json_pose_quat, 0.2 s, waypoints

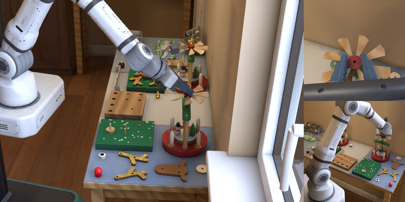R 699 0 227, 64 42 -64, 56 -83 2, 25. Camera 940 -1465 1052, -21 84 -51, 97 25 2
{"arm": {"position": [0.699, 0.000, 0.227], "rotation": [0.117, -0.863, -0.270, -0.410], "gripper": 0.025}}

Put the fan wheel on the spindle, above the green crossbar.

{"arm": {"position": [0.699, 0.000, 0.223], "rotation": [0.116, -0.863, -0.270, -0.411], "gripper": 0.019}}
